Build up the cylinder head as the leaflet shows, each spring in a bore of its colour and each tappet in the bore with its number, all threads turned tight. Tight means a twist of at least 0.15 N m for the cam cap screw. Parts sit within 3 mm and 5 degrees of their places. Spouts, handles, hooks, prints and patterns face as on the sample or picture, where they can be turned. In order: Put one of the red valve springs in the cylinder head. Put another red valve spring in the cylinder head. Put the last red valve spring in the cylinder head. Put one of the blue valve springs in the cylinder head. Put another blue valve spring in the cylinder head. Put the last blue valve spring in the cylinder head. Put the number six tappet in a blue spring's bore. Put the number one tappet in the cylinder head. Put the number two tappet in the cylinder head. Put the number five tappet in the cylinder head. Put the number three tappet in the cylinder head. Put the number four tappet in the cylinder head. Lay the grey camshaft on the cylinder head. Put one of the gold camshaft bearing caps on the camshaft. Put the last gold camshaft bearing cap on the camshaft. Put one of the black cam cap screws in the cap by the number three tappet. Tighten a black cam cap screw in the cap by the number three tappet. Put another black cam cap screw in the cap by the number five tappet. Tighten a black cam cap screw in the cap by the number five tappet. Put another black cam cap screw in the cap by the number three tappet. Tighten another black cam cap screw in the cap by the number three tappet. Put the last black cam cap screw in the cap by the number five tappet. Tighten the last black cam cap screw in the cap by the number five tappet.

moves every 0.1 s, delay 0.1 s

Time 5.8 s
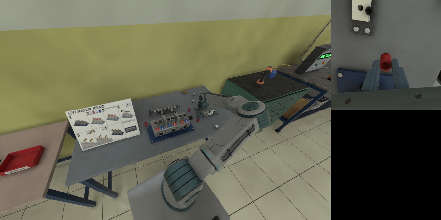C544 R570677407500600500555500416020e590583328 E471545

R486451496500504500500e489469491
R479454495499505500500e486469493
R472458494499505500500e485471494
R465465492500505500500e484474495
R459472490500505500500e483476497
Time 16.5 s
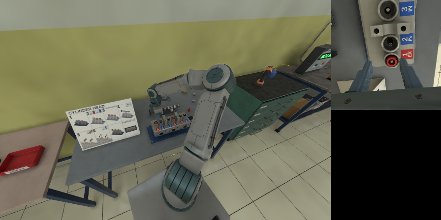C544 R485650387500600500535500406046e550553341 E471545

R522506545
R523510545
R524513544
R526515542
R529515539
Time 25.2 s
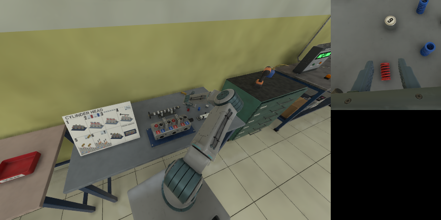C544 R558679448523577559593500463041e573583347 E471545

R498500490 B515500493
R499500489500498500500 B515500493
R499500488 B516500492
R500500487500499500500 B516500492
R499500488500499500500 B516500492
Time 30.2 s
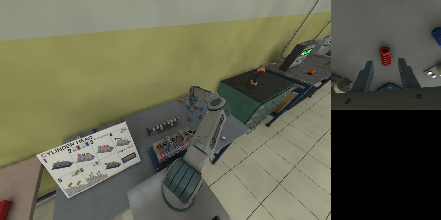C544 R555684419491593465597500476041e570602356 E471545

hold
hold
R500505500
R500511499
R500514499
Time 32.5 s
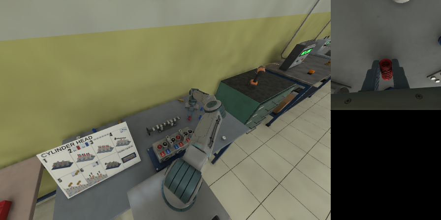C544 R555689419491592462597499475020e568608358 E471545

R497487506511507490500
R494488507512509489500
R492489509513509488500
R491491510513508488500
R489492510513508488500
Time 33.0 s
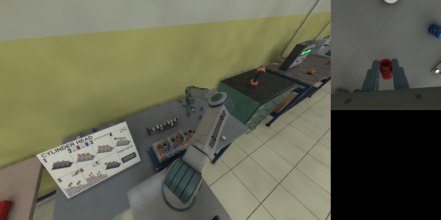C544 R552683423507598484591487460020e569592354 E471545

R488493510513508488500
R488494511513508488500
R487494511513508488500e486489504
R486495512513509488500e487494505
R485496511513509488500e487499507
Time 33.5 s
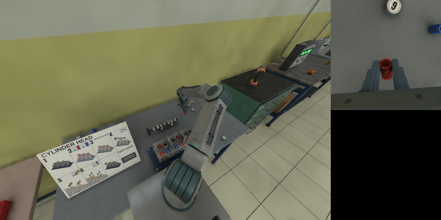C544 R545679428527596505580480443020e562581355 E471545

R485496511513508488500e482498509
R485496511513508488500e481502511
R486497511513509488500e481507512
R486499510513509488500e477508513
R488499510513508488500e477509513
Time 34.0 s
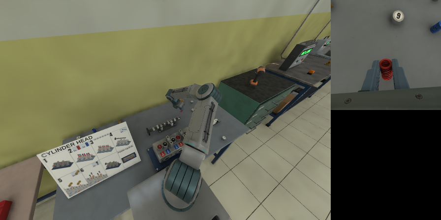C544 R537678434549584521565480426020e553582360 E471545

R488499509513508488500e481515513
R489501508513509488500
R491503507513509488500
R492505506513508488500
R493506505513508488500e477525512
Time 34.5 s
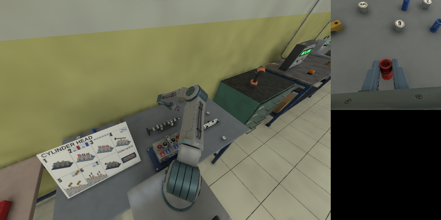C544 R531678439570565530548488413020e540589367 E471545

R495509504513508488500e480532512
R498510503512508488500e480531510
R499509501510507490500
R500508500507505493500
R500505500504502497500
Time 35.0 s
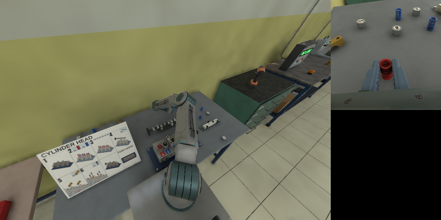C544 R529683440585543530534499406020e529603372 E471545

R501501500
R500500499500500500500
hold
hold
R500505500
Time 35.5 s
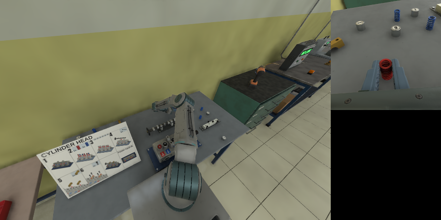C544 R530684440586541530533500406020e527606372 E471545

R500510500
R499511500
R500508500
R500504500
hold
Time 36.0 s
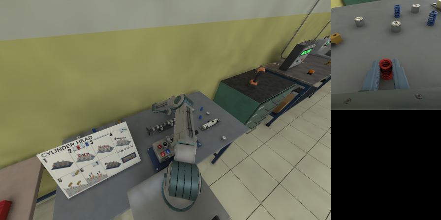C544 R529688441586541530533501406020e526609373 E471545

hold
R500503500500500500526
hold
R501501500
hold
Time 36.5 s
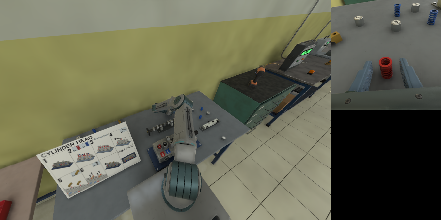C544 R529688440586540530533500406046e526609373 E471545

hold
hold
R500499500498500504500
R500498500497500509500
R502498500496500514500
R501498500495500517500
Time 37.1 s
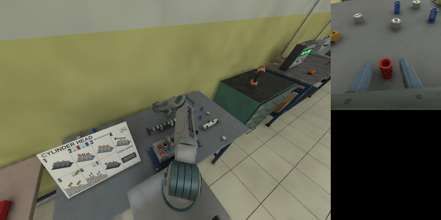C544 R530688440584546529533500405046e529607372 E471545

R500497500494500518500
R499497500493500518500
R500497500493500518500
R500497500494500519500
R499496500494500519500
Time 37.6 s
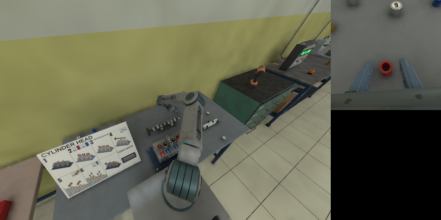C544 R530687440564573522533500405046e542601369 E471545

R499495500494500518500
R498496500494500518500
R498496500494500518500e516494492
R498495500494500519500e512491493
R498494500494500519500e512494493
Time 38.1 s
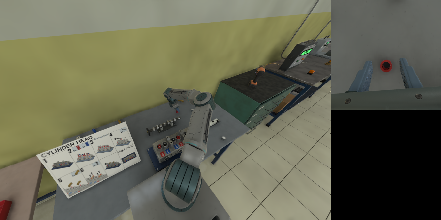C544 R529685440536593513533500406046e554599364 E471545

R499495499494500518500e514502494
R499495499494500517500e512504495
R499496499495500514500e507502497
R498496500496500510500e504503498
R499497500498500506500e503502499
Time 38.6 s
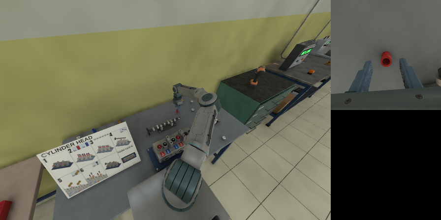C544 R528681440503600502533500406046e560598361 E471545

hold
hold
hold
R500506500
R501511499
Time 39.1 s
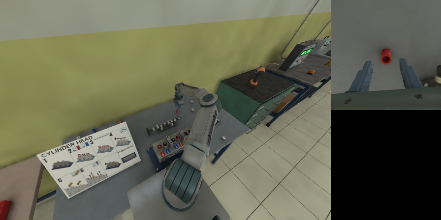C544 R528681440500600500533500406046e560599361 E471545

R501513500
R501512500
R500508500
hold
hold
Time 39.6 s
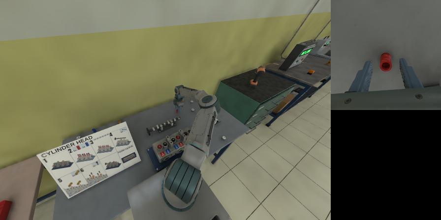C544 R529687440500600500533500406046e560602362 E471545

R500499499500500499460
R500499500500500499460
R500500500500500500460
hold
hold
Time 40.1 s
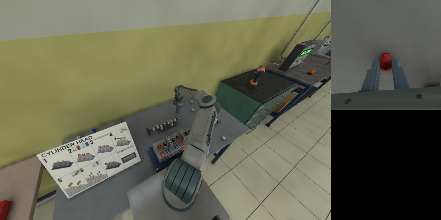C544 R529687440500600500533500406020e560602362 E471545

hold
R500489499
R501477497
R501466489500499500500
R501462478500497500500
R502463468500497500500
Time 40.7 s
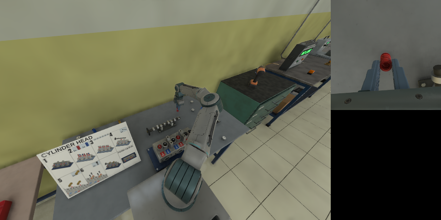C544 R529678438500600500533500406020e562596359 E471545

R503469460499497500500
R503476455499497500500
R503480453499497501500
R502483451499497501500
R503485450
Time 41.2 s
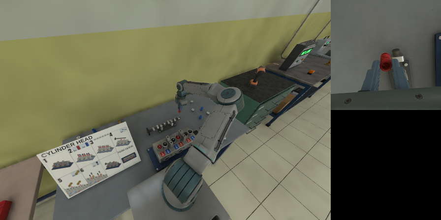C544 R530663417500600501539501408020e574578344 E471545

R503486450500498500500
R503486450500497500500
R503487450499497501500
R503487451499498501500
R503488451499498501500
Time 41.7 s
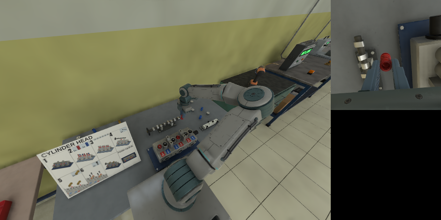C544 R532655390500600501543501410020e582565324 E471545

R503488450499497500500
R503490450500497500500
R503493453500497500500
R502500463499498501500
R501505476499499501500
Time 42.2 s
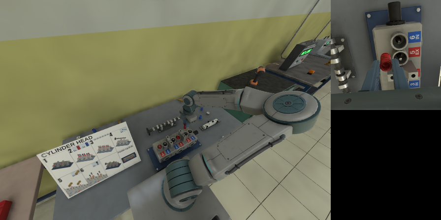C544 R534650364501600501548501412020e585554302 E471545

R501505489
R500502497500499500500
hold
hold
R500507501
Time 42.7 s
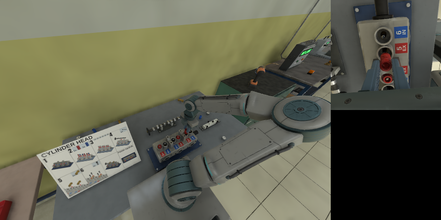C544 R535651358500600500549500413020e586554297 E471545

R501515502
R500519502
R501519501
R500516500
R500512500
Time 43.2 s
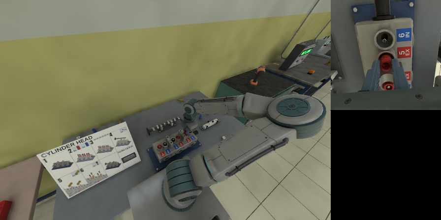C544 R535659358500600500549500413020e587556302 E471545

R500506500
hold
hold
R500500500500500500526
hold
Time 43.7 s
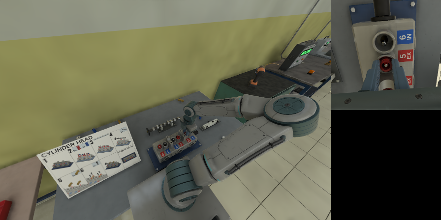C544 R535662358500600500549501413020e587558303 E471545

hold
hold
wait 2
R499489500500501500500
R497476501500503500500
R490467507500507501500
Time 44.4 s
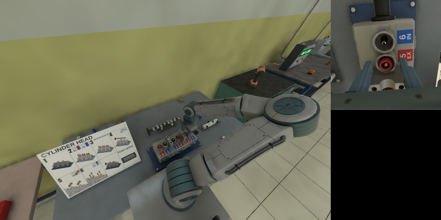C544 R534659358500600500548500412046e586555301 E471545

R482465513499509502500
R478473515499508502500
R481484513499506501500
R489493508
R496498503
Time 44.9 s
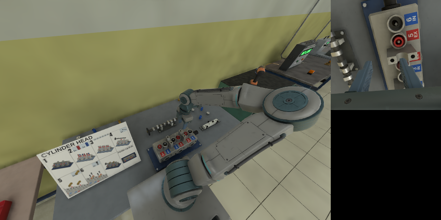C544 R526646364497600500537501407046e581551303 E471545

R500500500
hold
hold
R501498501500501500500
R501493503502502500500
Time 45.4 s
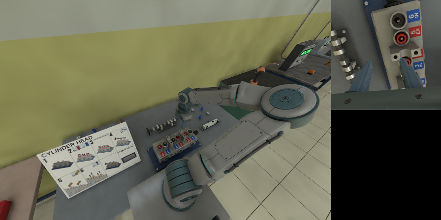C544 R525645364497600499536500407046e580550304 E471545

R500485506504504500500
R499478508506506499500
R499470511507507499500
R497463513509508500500e485482479
R495458513510509500500e480478475
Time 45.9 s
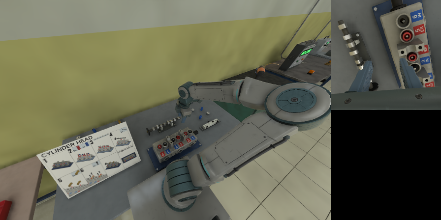C544 R525634369498600509527509404046e577546299 E471545

R492454513511510499500e474476474
R487451513512511499500e468475474
R480450511512511499500e462475474
R474451509511510499500e457476476
R466456509511509500500e452477480
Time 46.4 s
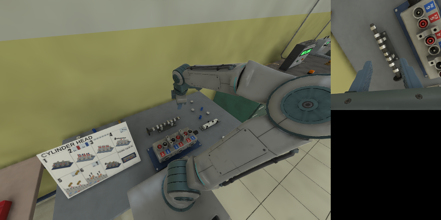C544 R518608375504595530509530405046e562533285 E471545

R459463509510508500500e448479486
R452473508507507500500e444482492
R446483508505506500500e442486499
R443495508503506501500e443490506
R441507508501505502500e446494513
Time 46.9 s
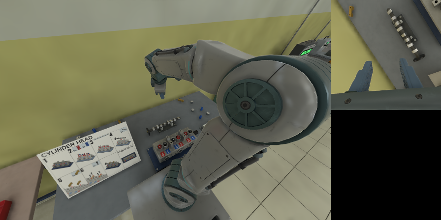C544 R493593379509590542496543410046e533522279 E471545

R441518508498505503500e449499520
R442528508496505505500e453503526
R444535507494505506500e458505531
R449539504492505507500e465508534
R453542502491505508500e471511535
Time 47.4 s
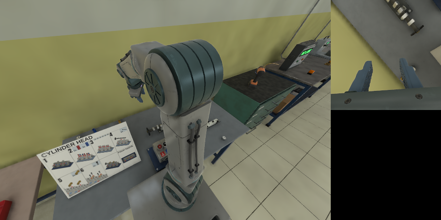C544 R462606383506594535484535408046e506522291 E471545

R457541500490505508500e477512536
R462538498490505508500e483513535
R467534497490505509500e488513532
R471530496490506509500e492513529
R475524496491505508500e495511526
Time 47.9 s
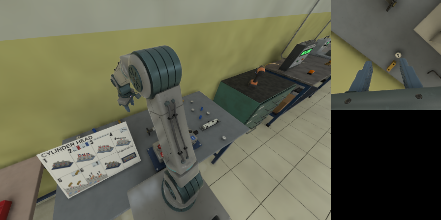C544 R441627382494598517471514405046e494529309 E471545

R480519497493504506500e498510522
R485514497495504505500e500508517
R489509497496503504500
R494504498
R498502499499500501500
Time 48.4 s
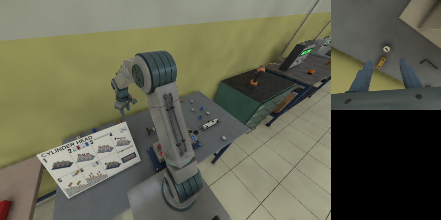C544 R431635380486599506463501407046e493534320 E471545

hold
hold
hold
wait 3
R501500501
hold
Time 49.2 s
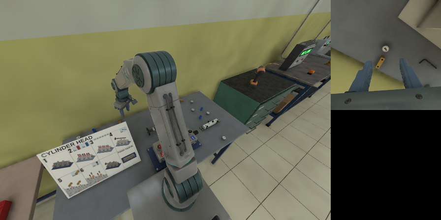C544 R431636380485599506463500407046e493534320 E471545

hold
hold
R490505500500502501500
R479512500501505501500
R466519501501508502500
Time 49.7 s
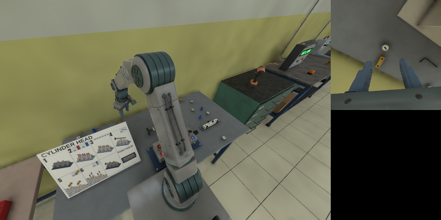C544 R429637380484599506461500408046e492535321 E471545

R458523501501510502500
R455525501502511503500
R454525501502512503500
R455525501502512503500
R455525502502511503500
